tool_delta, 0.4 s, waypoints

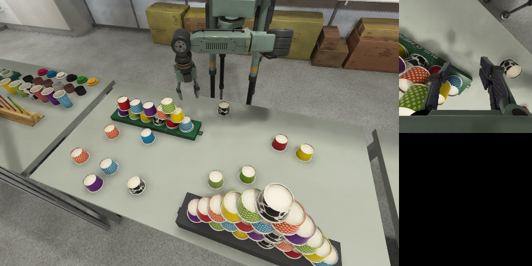R -89 578 686, 0 100 0, 96 1 26, 62. Base. Camera 1517, -5 78 62, 100 7 0

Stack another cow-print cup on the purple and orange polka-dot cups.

R480566517500500446500 B500500500
